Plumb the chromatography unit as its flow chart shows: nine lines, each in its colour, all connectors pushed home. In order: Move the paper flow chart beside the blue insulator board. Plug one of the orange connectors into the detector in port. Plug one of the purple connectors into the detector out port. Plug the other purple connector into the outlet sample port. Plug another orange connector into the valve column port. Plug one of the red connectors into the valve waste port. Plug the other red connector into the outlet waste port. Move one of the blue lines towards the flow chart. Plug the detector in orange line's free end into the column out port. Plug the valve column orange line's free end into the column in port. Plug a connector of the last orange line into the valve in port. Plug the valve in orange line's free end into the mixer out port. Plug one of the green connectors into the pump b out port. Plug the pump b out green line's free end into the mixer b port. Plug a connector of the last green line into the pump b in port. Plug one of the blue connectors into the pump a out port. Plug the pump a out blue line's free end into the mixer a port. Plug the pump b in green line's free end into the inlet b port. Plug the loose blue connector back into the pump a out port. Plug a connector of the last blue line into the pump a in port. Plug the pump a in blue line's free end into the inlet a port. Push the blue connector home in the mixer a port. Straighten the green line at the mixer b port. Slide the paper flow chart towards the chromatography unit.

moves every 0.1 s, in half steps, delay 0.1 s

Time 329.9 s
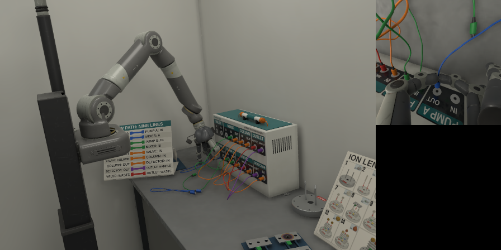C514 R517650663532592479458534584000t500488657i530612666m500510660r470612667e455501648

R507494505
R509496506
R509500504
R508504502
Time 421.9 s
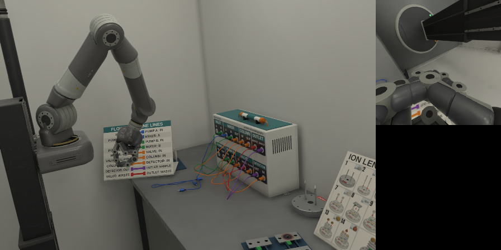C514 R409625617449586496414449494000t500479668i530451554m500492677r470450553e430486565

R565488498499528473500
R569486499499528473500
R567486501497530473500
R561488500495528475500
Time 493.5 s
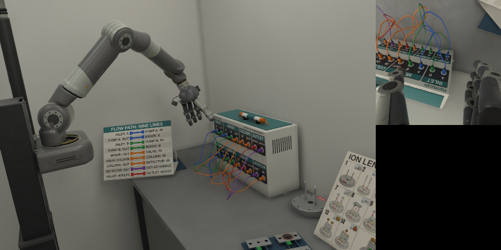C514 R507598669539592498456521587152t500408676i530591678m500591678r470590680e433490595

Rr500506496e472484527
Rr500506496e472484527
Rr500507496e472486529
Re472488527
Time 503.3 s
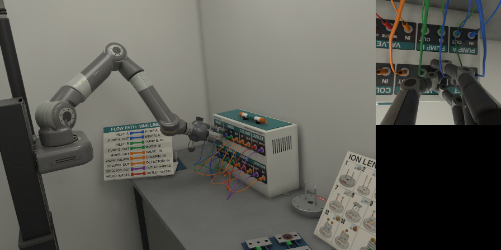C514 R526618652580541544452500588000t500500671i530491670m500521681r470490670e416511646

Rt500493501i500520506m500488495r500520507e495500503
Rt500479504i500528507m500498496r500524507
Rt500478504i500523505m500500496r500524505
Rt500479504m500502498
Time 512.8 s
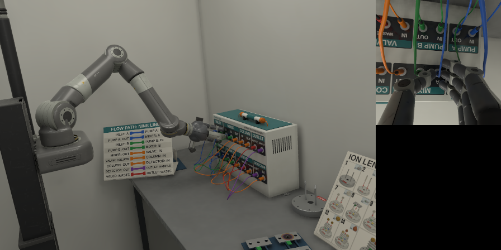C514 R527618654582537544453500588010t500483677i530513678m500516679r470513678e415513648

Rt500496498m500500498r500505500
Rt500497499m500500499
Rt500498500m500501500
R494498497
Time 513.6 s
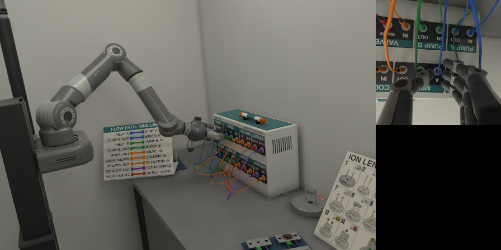C514 R524616653582538544453500588016t500478676i530519678m500518678r470519678e414511647

R476464489
R472454486
R472448486e467452481
R474450489e465456481
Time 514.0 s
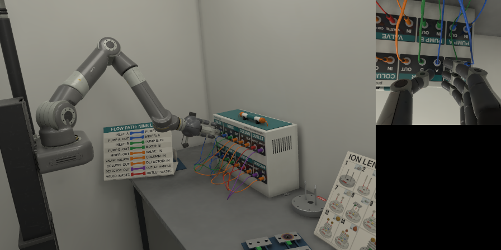C514 R518608650582538544453500588017t500478676i530519678m500518678r470519678e409503644

R478458490e471462480
R485470493e479472484
R493482495
R496492497
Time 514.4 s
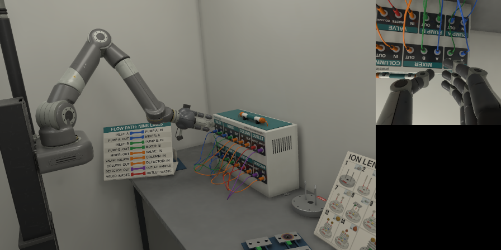C514 R513599648582538544453500588017t500478676i530519678m500518678r470519678e402494640

R500498500
hold
hold
Rt500499501i500501500m500501501r500501501
Rt500488505i500519505m500513504r500518505
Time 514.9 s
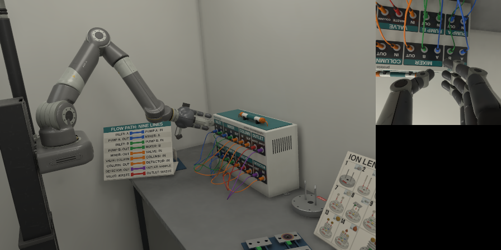C514 R513598648582538544453500588017t500478676i530519678m500519678r470519678e401493640

Rt500464508i500556504m500536507r500555504
Rt500447504i500585490m500556503r500584489
Rt500443496i500576480m500557496r500577480
Rt500460493i500543481m500538493r500545481
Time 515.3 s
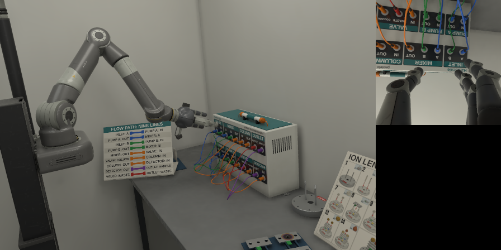C514 R513598648582538544453500588099t500440684i530587680m500563685r470586679e401493640

Rt500477493i500519488
Rt500489496i500514489r500512490
Rt500494498r500511491
Rt500501499m500496500
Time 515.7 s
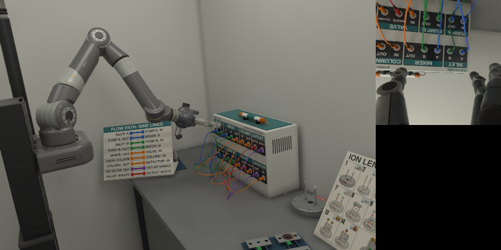C514 R513598648582538544453500588152t500410677i530620661m500590679r470619662e401493640

Rt500510499m500489499
Rt500511499m500489499
Rt500510499m500490499
Rt500508500m500489500
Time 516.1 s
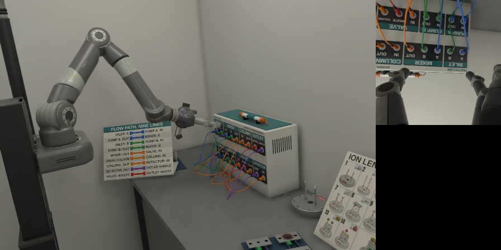C514 R513598648582538544453500588136t500419676i530624657m500578678r470624657e401493640

Rt500507500m500488500
Rt500507500m500488500
Rt500507500m500488500
Rt500507500m500488500
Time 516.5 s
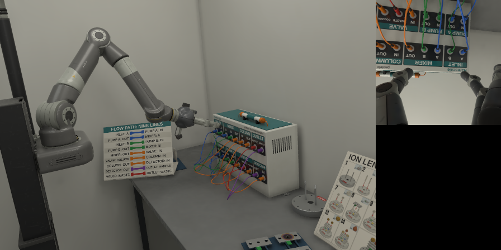C514 R513598648582538544453500588113t500427676i530624657m500564678r470624657e401493640

Rt500508499m500488500
Rt500508500m500488500
Rt500509499m500488494
Rt500509500m500488489
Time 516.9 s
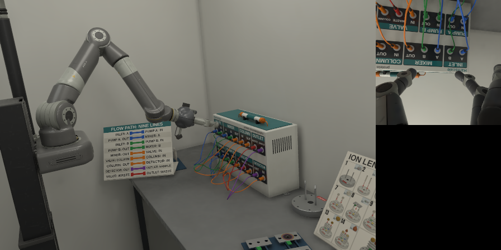C514 R513598648582538544453500588090t500436676i530624657m500549678r470624657e401493640

Rt500510500m500487483
Rt500510500m500489488
Rt500510499m500489493
Rt500512492m500490498
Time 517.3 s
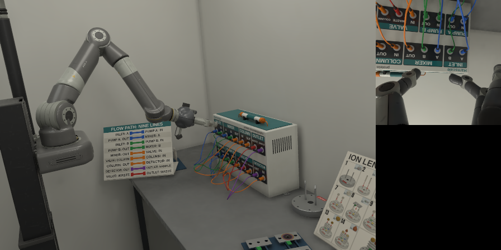C514 R513598648582538544453500588063t500446676i530624657m500533661r470624657e401493640

Rt500512487m500487499
Rt500512484m500489500
Rt500511488m500495500
Rt500509494m500497500
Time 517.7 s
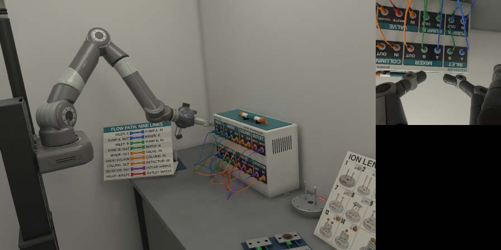C514 R513598648582538544453500588033t500463662i530624657m500519660r470624657e401493640

Rt500507498m500498500
Rt500506500
Rt500505501
Rt500507501
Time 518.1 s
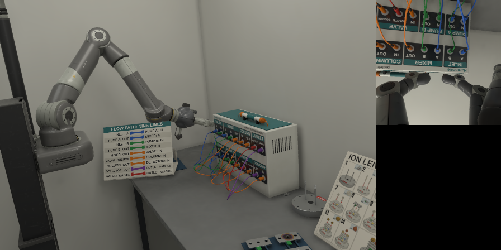C514 R513598648582538544453500588023t500471657i530624657m500517660r470624657e401493640

hold
Rt500506500
Rt500505500
Rt500502498i500499501m500496498r500499501
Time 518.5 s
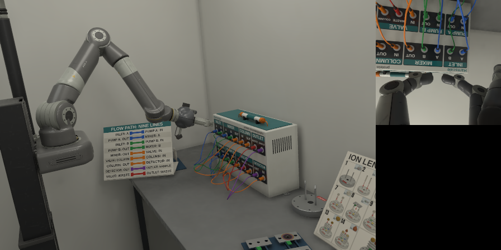C514 R513598648582538544453500588016t500478658i530624657m500517660r470624657e401493640

Rt500505496i500494505m500489494r500495504
Rt500502499i500500499m500498499r500500501
Rt500501501i500502498m500504502r500502499
hold
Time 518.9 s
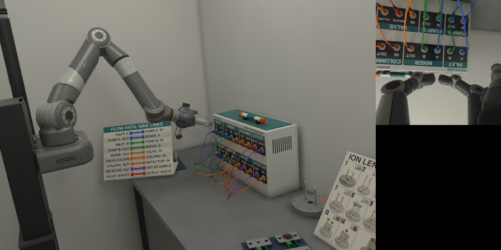C514 R513598648582538544453500588007t500481656i530621659m500511657r470623658e401493640

hold
hold
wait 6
R500500500502500500500
hold
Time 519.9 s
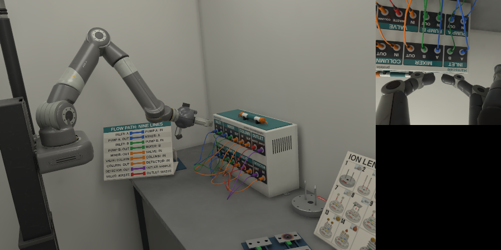C514 R513598648582538544453500588012t500481658i530625657m500516660r470624658e401493640

R502498500502500500500
R502498500504498501500
R502500500506498501500
R502500498506500503500
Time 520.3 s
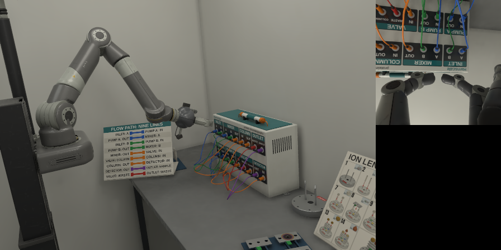C514 R513598648581537545452498588012t500481658i530625657m500516660r470624658e402493639

R502500498506500503500
R502500498508500502500
R504500499508500502500
R504500501507500503500
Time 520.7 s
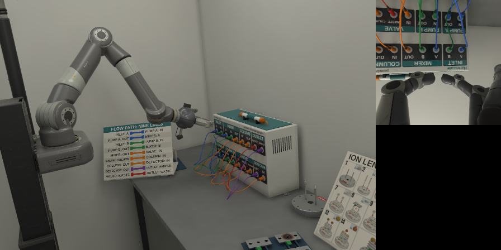C514 R514598648581536547452492588012t500481658i530625657m500516660r470624658e405493637

R504500501509500504500
R504498499511500504500
R504500499509498504500
R504502499509498504500
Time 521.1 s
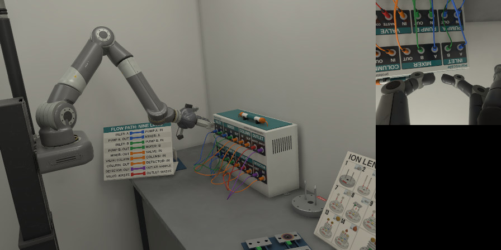C514 R515598648580535550453484587012t500481658i530625657m500516660r470624658e407493635

R504506501511500504500
R506508499511500504500
R506508501511500504500
R506510499511500504500
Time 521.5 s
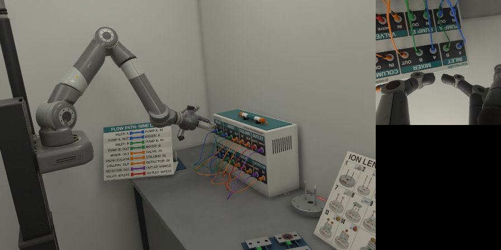C514 R516599648578533553453476585012t500481658i530625657m500516660r470624658e412494633

R504512499511498504500
R504514499511498504500
R506516499511500504500
R506516499511500504500
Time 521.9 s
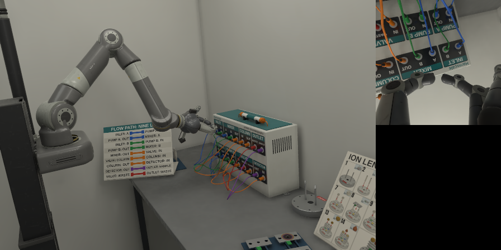C514 R517602648577531556454467582012t500481658i530625657m500517660r470624658e417496631

R504516499511500504500
R504516501511500504500
R504516501512498502500
R504518499510498502500
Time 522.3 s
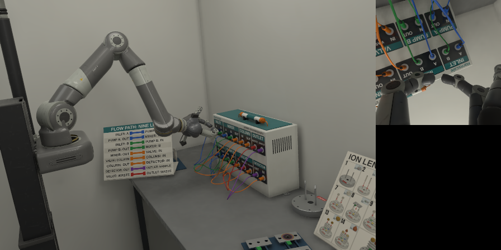C514 R518606648576528559455458579012t500481658i530625657m500517660r470624658e422499630

R504518499509500504500
R504514499507500503500
R502514500507500503500
R502514500507500503500
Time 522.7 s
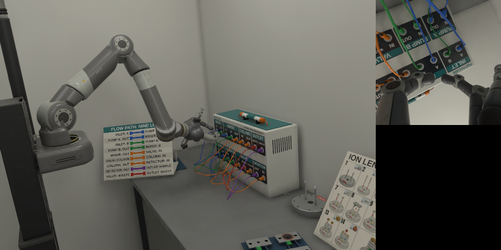C514 R519609648575526560456452576012t500481658i530625657m500517660r470624658e427503628

R504512499506500501500
R502512498506500501500
R500510500
R502508500504500501500
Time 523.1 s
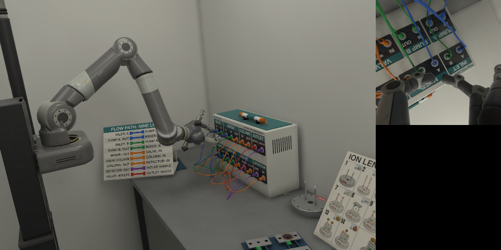C514 R520612648575524562457447573012t500481658i530625657m500517660r470624658e431506627

hold
R500502500
R500502500
hold
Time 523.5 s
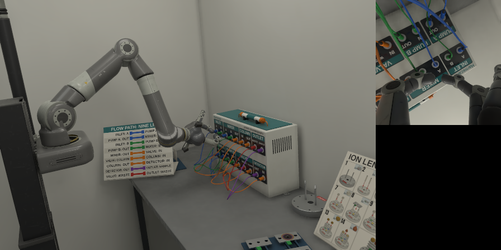C514 R520613648575523562457446572012t500481658i530625657m500517660r470624658e432507627

R500500500
hold
R500500500
R503504505
R509508508e502512509
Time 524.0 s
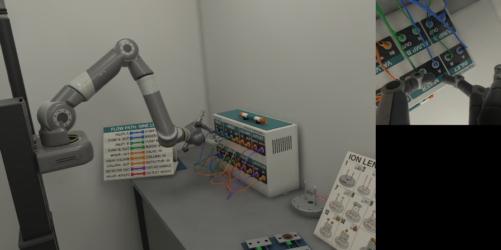C514 R520613648575523562457446572012t500481658i530625657m500517660r470624658e432508627

R514510513e502516511
R515512515e504516509
R515512515e507518507
R515514515e504516509
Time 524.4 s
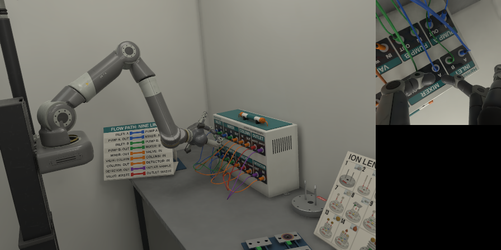C514 R523616651575523562457446572012t500481658i530625657m500517660r470624658e433510629

R515512515e504516509
R514510513e503510507
R510508510e503510505
R509506508502498502500e504508503
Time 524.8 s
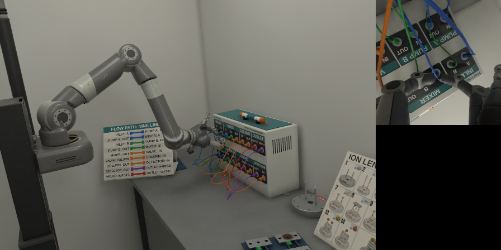C514 R526618654575523562457446573012t500481657i530625657m500517660r470624658e434513630

R507504507
Rt500499501
hold
R502500502t500505501m500495501
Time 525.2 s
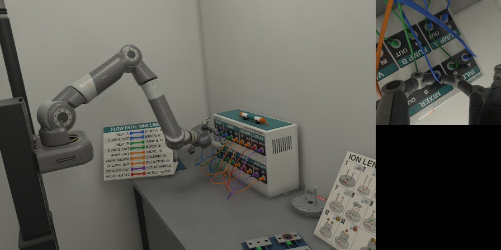C514 R527619655575524562457446572012t500481658i530625657m500517660r470624658e434515631

Rt500505500m500495500
Rt500505500m500495500
Rt500504500m500495500
Rt500499500m500495500
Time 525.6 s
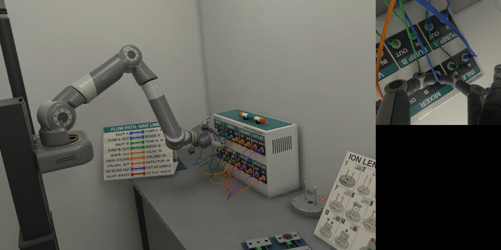C514 R527619655575524562457446572003t500485658i530625657m500512660r470624658e434515631

Rm500495500
Rt500503498i500499501m500494497r500500499
Ri500496503r500499501
Rt500505498i500495505r500499501
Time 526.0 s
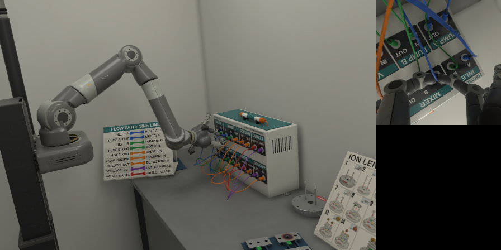C514 R527619655575524562457446572000t500485658i530624657m500508660r470622659e434515631

Ri500495504r500499500
Rt500505498i500495504m500494497r500499501
Ri500498502m500494496r500498501
Rt500506497m500493495r500495504
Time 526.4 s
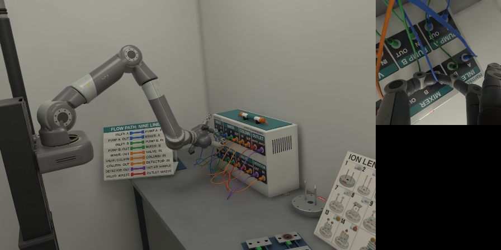C514 R527619655575524562457446572000t500485658i530615665m500509660r470621661e434515631

Ri500504496m500492495r500496503
R504498503t500507497m500491495r500495503
R503498505m500490494r500497502
R507498505t500507496i500503497r500498502
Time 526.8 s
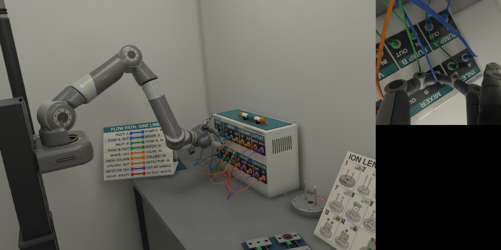C514 R527619655575524562457445572000t500486658i530614666m500509660r470614665e434515631

R511496508t500508496m500489493r500499501
R514496511i500505496m500488493r500498501
R518498512t500509496i500505496m500487493
R520498512r500499501
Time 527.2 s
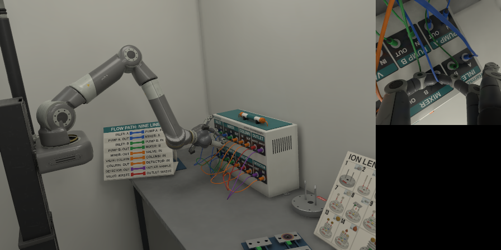C514 R527619655575524562457445572000t500486657i530613667m500509660r470612667e434515631

R520498512t500509496i500504497m500485492r500499501
R520498514
R520498514t500510495i500503498m500484491r500498501
R520498514500498498500
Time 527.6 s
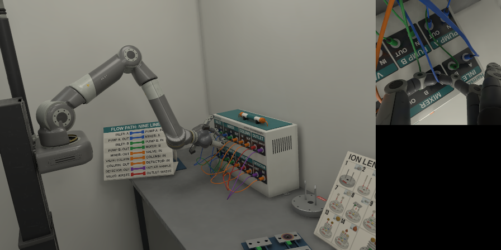C514 R528619655575524562458445572001t500486657i530616665m500510659r470611668e434515631

Rt500511495m500482491r500498501
hold
Ri500499501m500481490r500498501
R518498512t500512494m500480489r500498501
R509498506
R502498502i500499501r500499501
R502500500t500508496i500502498m500487492r500504497
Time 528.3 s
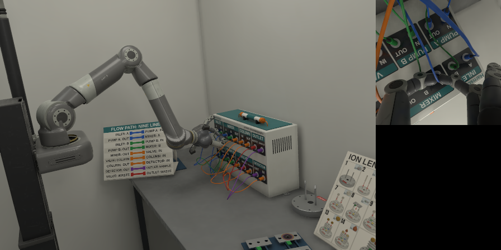C514 R528619655575524562457446572000t500486657i530615665m500510659r470607669e435515631

Rt500500499i500505496m500499498r500512492
Rt500495500i500507494m500506500r500516488
Rt500494501i500508493m500508501r500513490
Rt500494502m500508502
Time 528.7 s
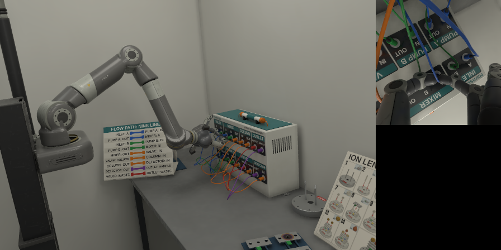C514 R528619655575523562457446572002t500486657i530620661m500511659r470618663e435515631

Rt500495502m500504501
Rt500496501i500505496m500501500
Rm500499500
R499498496
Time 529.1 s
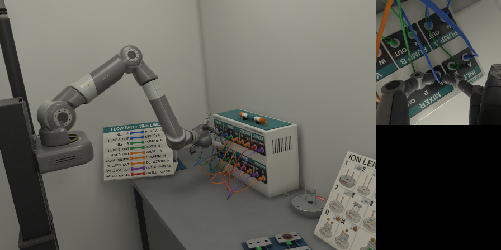C514 R528619655575523562457446572014t500480658i530622660m500518660r470624657e435515631

R495494493i500501499
R490490488
R485486483
R480482478t500500501
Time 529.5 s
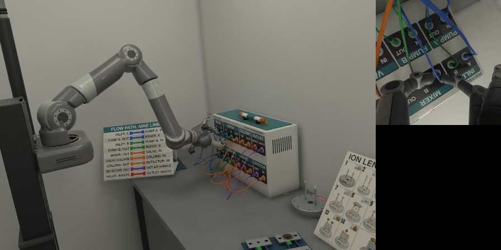C514 R527618654575523562457446572015t500479658i530625657m500517660r470624657e434514630

R480482478
R486484487498500502500t500502500
R491486496493500505500
R490480498486500508500
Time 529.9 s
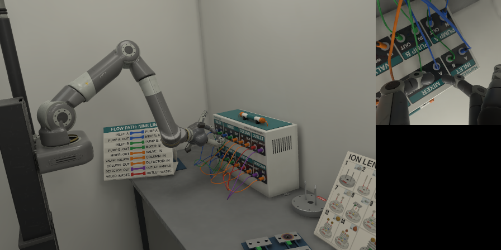C514 R523614649575524562457446572015t500479659i530625657m500517660r470625657e433509628

R487472495482498509500
R481464494477498512500
R481462494473500515500t500495499m500505500
R480460496468500518500t500487501m500514500e418436500
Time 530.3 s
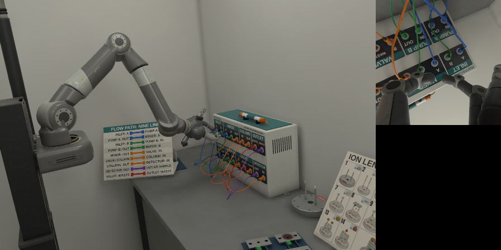C514 R520609649572537559460453579014t500480658i530625657m500517660r470625657e423499629

R480462498468498520500t500486501m500514500e420440493
R481470504468500520500
R484476511468500518500t500495500
R489482516473500515500t500498499
